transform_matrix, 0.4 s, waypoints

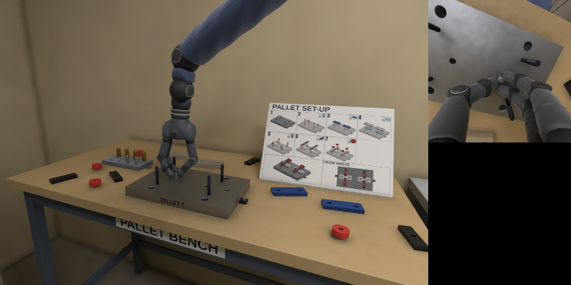R 609 -341 921, -4 7 -100, 3 100 7, 4, tips 0 -15 176, 15 16 179, -15 7 175. Base. Camera -187 -543 1239, 96 10 -26, 10 -99 1
matrix: -0.999 0.029 -0.039 0.609 0.026 0.997 0.072 -0.341 0.041 0.071 -0.997 0.921; gripper: 0.004; thumb: 0.000 -0.015 0.176; index: 0.015 0.016 0.179; middle: -0.015 0.007 0.175
base: 0.000 0.000 0.000

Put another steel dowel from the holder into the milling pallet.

matrix: -0.999 0.020 -0.033 0.622 0.018 0.998 0.067 -0.322 0.035 0.066 -0.997 0.971; gripper: 0.021; thumb: 0.000 -0.023 0.176; index: 0.015 0.022 0.178; middle: -0.015 0.020 0.178
base: 0.000 0.000 0.001
